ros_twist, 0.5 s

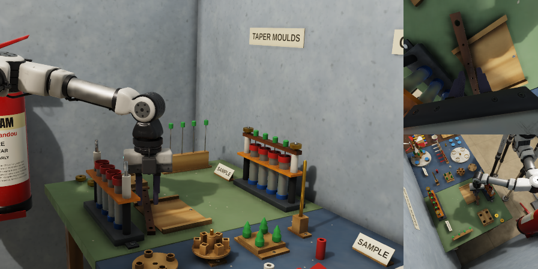R 645 -126 840, 0 0 -100, 64 -77 0, 27. Base. Camera -181 -710 1237, 86 46 -23, 48 -88 3

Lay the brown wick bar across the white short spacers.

twist: {linear: {x: -0.001, y: 0.000, z: -0.036}, angular: {x: 0.00, y: 0.00, z: 0.00}}
gripper: {position: 0.027}
cmd_vel: {linear: {x: 0.000, y: 0.000}, angular: {z: 0.000}}
